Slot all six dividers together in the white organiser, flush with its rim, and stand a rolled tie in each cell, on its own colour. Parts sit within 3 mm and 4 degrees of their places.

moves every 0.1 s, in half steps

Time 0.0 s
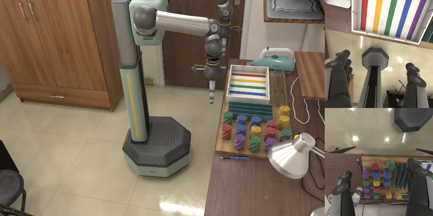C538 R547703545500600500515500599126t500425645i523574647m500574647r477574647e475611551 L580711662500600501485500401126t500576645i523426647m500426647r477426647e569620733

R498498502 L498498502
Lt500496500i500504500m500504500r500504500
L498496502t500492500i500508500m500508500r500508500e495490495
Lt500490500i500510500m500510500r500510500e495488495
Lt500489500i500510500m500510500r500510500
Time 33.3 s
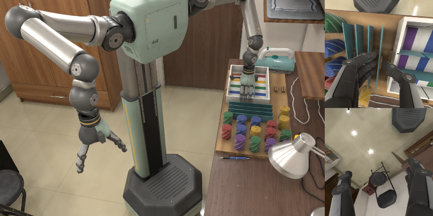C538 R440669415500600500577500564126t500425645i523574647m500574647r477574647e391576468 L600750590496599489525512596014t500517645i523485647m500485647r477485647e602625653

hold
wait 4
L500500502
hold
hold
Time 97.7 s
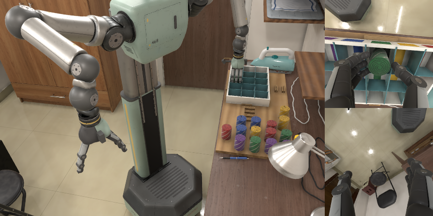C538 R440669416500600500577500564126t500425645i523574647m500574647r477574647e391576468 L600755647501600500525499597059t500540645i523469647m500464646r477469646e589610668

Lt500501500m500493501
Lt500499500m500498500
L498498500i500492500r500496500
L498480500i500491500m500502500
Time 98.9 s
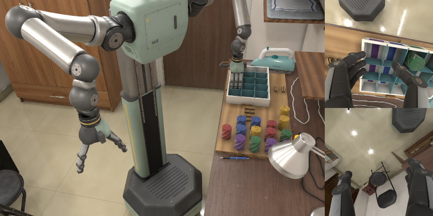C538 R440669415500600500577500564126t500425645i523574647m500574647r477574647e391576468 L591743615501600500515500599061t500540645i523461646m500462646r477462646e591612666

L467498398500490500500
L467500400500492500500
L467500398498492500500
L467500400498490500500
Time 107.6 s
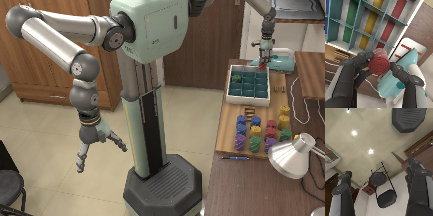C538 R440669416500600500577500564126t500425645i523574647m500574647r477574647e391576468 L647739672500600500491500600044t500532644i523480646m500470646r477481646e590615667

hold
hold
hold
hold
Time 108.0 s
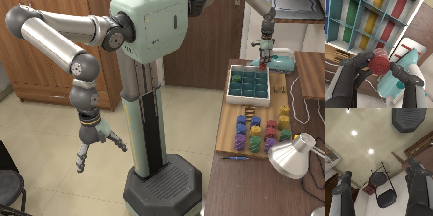C538 R440669416500600500577500564126t500425645i523574647m500574647r477574647e391576468 L647739671500600500491500600044t500532644i523480646m500470646r477481646e590615667

hold
L496496501
hold
hold
hold
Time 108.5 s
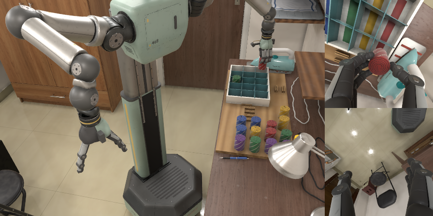C538 R440669416500600500577500564126t500425645i523574647m500574647r477574647e391576468 L646739671501600500491500600044t500532644i523480646m500470646r477481646e590615667

L498514500
L498534500
L498552500
L498560500
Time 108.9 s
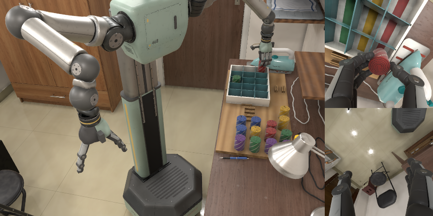C538 R440669416500600500577500564126t500425645i523574647m500574647r477574647e391576468 L646746671500600500491500600044t500532644i523480646m500470646r477481646e594618664

L498548500
L498528500
L496514501
L496506503t500488498i500507498m500508499r500506499
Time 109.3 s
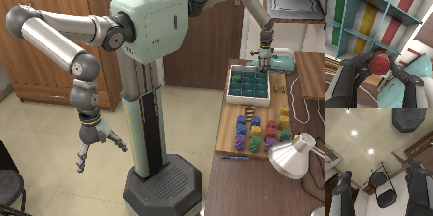C538 R440669416500600500577500564126t500425645i523574647m500574647r477574647e391576468 L646754671500600500491500600044t500532644i523480646m500470646r477481646e598622659

Lt500496499i500502499m500503499r500502499
Lt500501500i500499500m500499500r500499500
hold
Li500499500m500499500r500499500
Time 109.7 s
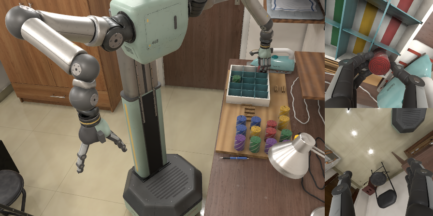C538 R440669416500600500577500564126t500425645i523574647m500574647r477574647e391576468 L646754672500600500491500600047t500534645i523479646m500469646r477480646e598622659

Lt500501500i500499500m500499500r500499500
Lt500503500i500497500m500497500r500496500
Lt500507500i500490500m500493500r500490500
Lt500508500i500485500r500483500
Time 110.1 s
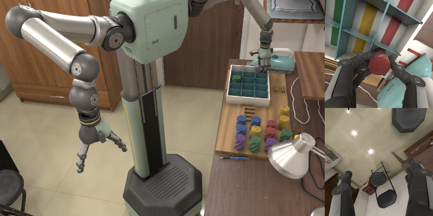C538 R440669416500600500577500564126t500425645i523574647m500574647r477574647e391576468 L646754672500600500491500600052t500536645i523476647m500467646r477476646e598622659

Lt500505500m500496500r500487500
Lt500501500m500499500r500493500
Lt500499500i500497500m500501500
L498494500t500499500i500497500m500499500r500498500
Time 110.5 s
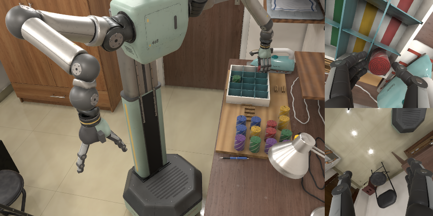C538 R440669416500600500577500564126t500425645i523574647m500574647r477574647e391576468 L646754672500600500491500600060t500541645i523464646m500463646r477464646e598622659

L498476500i500498500
L495460495500502500500
L483456468500510500500e478466528
L465464435500522500500
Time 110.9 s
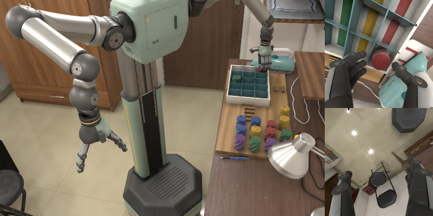C538 R440668416500600500577500564126t500425645i523574647m500574647r477574647e391576468 L645748668500600500494500600060t500540645i523462646m500462646r477463646e594618663

L455480412500530500500
L452494403500532500500
L451500401500532502500
L450502403500532502500
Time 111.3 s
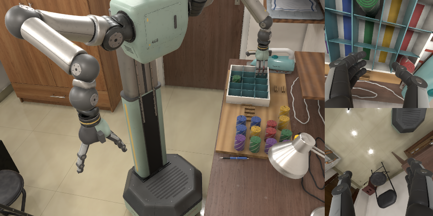C538 R440669416500600500577500564126t500425645i523574647m500574647r477574647e391576468 L635746648500600501518499598060t500540645i523462646m500462646r477463646e592614666

L450502403500532500500
L450500403500532500500
L449500401498532500500
L449502401498532500500
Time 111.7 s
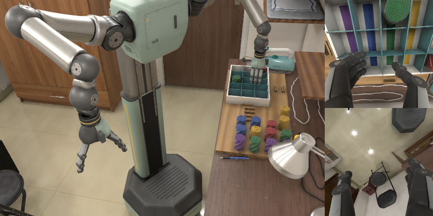C538 R440669416500600500577500564126t500425645i523574647m500574647r477574647e391576468 L624746626500600500541500591060t500540645i523462646m500462646r477462646e594615663

L450500403500532500500
L450500403500532502500
L451502401500532502500
L452502403500532500500
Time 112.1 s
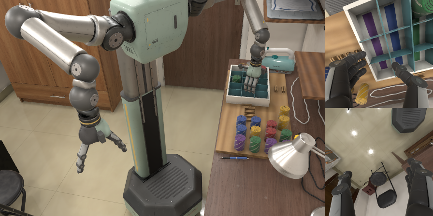C538 R440669416500600500577500564126t500425645i523574647m500574647r477574647e391576468 L613746605500600501562500579060t500540645i523462646m500462646r477462646e600621656

L449500401500534500500
L450500405500532500500
L450500403500532500500e538532423
L449500401500532500500e536534413
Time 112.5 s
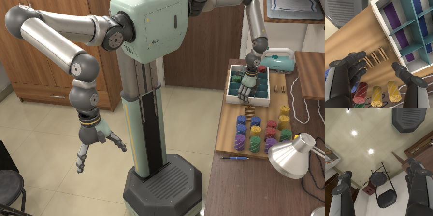C538 R440669416500600500577500564126t500425645i523574647m500574647r477574647e391576468 L602747583500600501580499561060t500540645i523462646m500462646r477462646e608628641

L453500400500532500500e530538410
L450502405500532500500e525534407
L450500403500532500500
L452500405500530500500
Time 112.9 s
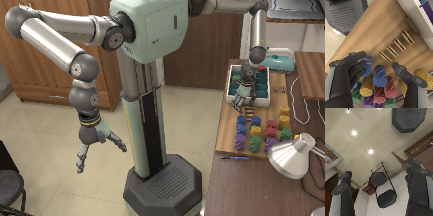C538 R440669415500600500577500564126t500425645i523574647m500574647r477574647e391576468 L592747561501600501592499539060t500540645i523462646m500462646r477462646e613636620

L462500427500524500500
L474500452500516500500
L486498478498508500500
hold
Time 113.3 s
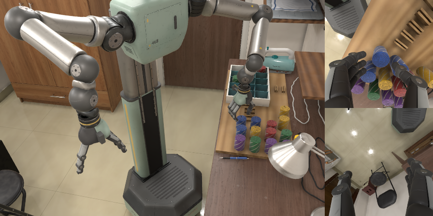C538 R440669415500600500577500564126t500425645i523574647m500574647r477574647e391576468 L586747549501600501596499527060t500540645i523462646m500462646r477462646e614640608

L501500504
hold
hold
hold
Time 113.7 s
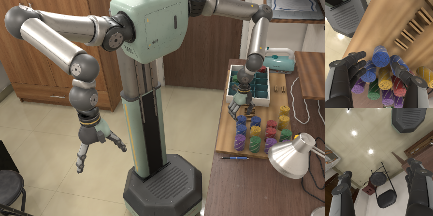C538 R440669416500600500577500564126t500425645i523574647m500574647r477574647e391576468 L586747550501600500596500527060t500540645i523462646m500462646r477462646e614640608

hold
hold
L501500504
hold
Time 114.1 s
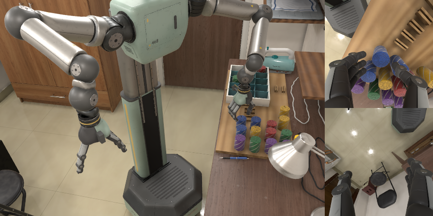C538 R440669415500600500577500564126t500425645i523574647m500574647r477574647e391576468 L586747550500600500596500527060t500540645i523462646m500462646r477462646e614640608

L501500504
hold
L500498502
L500500502
L505512503500502500500
L507524505
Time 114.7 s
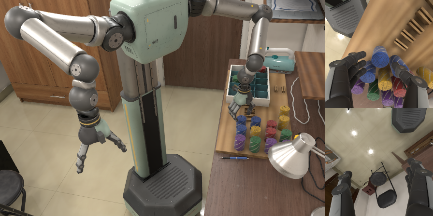C538 R440669415500600500577500564126t500425645i523574647m500574647r477574647e391576468 L586749550501600500597499526060t500540645i523462646m500462646r477462646e614640608

L505530503
L501530504
L500518502
L500506502500500500500
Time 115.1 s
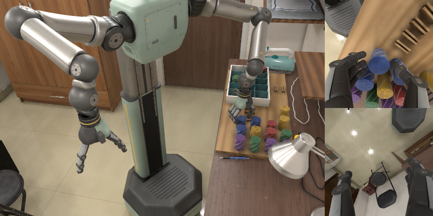C538 R440669415500600500577500564126t500425645i523574647m500574647r477574647e391576468 L587754550500600500597500526060t500540645i523462646m500462646r477462646e613643607

hold
L498500502
Lt500498500i500502500m500502500r500501500
Lt500495500i500505500m500505500r500505500
hold
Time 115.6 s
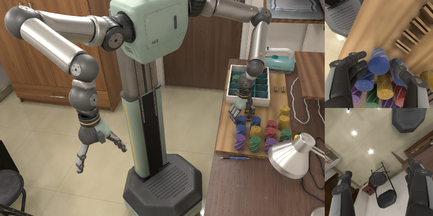C538 R440669415500600500577500564126t500425645i523574647m500574647r477574647e391576468 L587755550500600501597500526058t500539645i523464647m500464646r477463646e613643607

Lt500495500i500505500m500505500r500505500
Lt500495500i500505500m500505500r500504500
Lt500495500i500505500m500505500r500504500
Lt500495500i500505500m500505500r500504500
